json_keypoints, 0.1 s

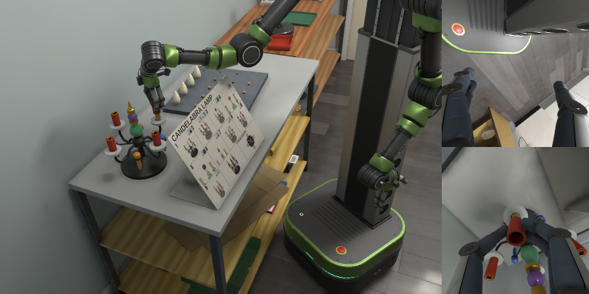R 693 -393 993, 0 3 -100, -8 100 3, 19, tips 0 -19 145, 12 17 146, -12 18 146. L 20 222 612, -39 0 -92, -92 0 39, 126, tips 0 75 145, 12 -74 147, -12 -74 147. Base. Camera 1131 872 1810, -38 -68 -62, -84 53 -7
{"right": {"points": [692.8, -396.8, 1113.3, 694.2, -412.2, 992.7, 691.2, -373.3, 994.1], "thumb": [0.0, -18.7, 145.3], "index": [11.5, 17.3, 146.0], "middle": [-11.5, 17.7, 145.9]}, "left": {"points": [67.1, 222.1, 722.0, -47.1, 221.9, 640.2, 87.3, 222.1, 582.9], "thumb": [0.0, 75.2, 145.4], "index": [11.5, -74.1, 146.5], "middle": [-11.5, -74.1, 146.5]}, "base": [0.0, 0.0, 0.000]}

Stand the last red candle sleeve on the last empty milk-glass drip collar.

{"right": {"points": [692.4, -397.1, 1086.3, 693.3, -405.2, 966.0, 691.4, -380.9, 966.8], "thumb": [0.0, -10.0, 142.0], "index": [11.5, 9.9, 143.4], "middle": [-11.5, 10.3, 143.3]}, "left": {"points": [67.3, 222.2, 722.0, -47.0, 222.0, 640.1, 87.5, 222.1, 582.9]}, "base": [0.1, 0.1, 0.000]}
